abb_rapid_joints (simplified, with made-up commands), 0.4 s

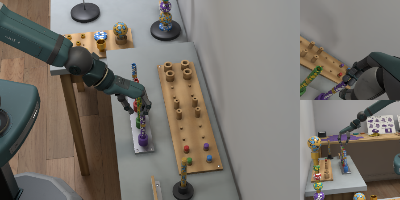R joints -7 -7 127 14 0, 517 75 149, 14 2 -99, 98 13 14, 16, tips 15 32 124, 24 62 126, 7 64 127. Torso joints 491. Base. Camera 835 -831 1210, -20 65 -73, 96 27 -2
MoveAbsJ [-7.4,-6.9,127.3,14.5,-0.2], v10, fine, tool0;
g_MoveTo 16.3;
Set_thumb [14.7,32.0,124.4];
Set_index [24.0,62.3,125.9];
Set_middle [6.7,64.4,127.5];
Set_torso [490.9];
Set_base [0.0,0.0,0.0];

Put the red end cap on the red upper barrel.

MoveAbsJ [-7.3,-5.6,122.9,19.0,-0.1], v50, fine, tool0;
g_MoveTo 20.8;
Set_thumb [14.7,29.0,124.4];
Set_index [23.7,65.0,125.6];
Set_middle [6.5,65.5,125.8];
Set_base [0.1,0.0,0.0];
